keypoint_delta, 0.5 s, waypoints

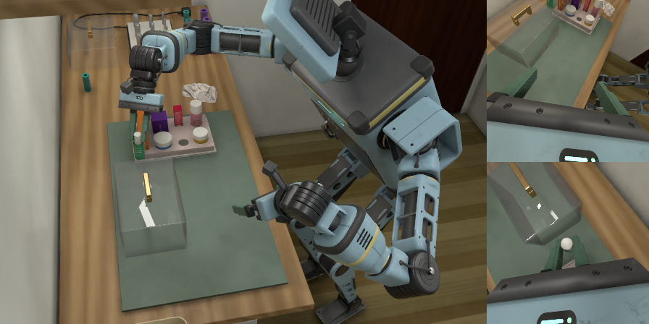R -241 1011 1128, -10 82 -57, -99 0 16, 20. L 79 948 856, -41 66 63, 84 2 54, 110. Base. Camera 1155, 3 70 72, 100 -4 0

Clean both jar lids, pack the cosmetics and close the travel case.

R594464554445500507462501530 L500500500 B500500500
